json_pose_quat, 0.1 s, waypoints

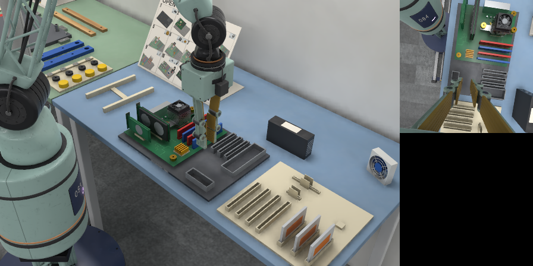R 541 -7 920, 0 0 -100, 70 72 0, 26. Base. Camera 521 -1059 1744, 0 79 -61, 100 0 1
{"arm": {"position": [0.541, -0.007, 0.920], "rotation": [0.000, 0.377, 0.926, -0.001], "gripper": 0.026}, "base": [0.000, 0.000, 0.000]}

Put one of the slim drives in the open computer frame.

{"arm": {"position": [0.546, -0.011, 0.920], "rotation": [0.002, 0.376, 0.927, -0.002], "gripper": 0.019}, "base": [0.000, 0.000, 0.001]}
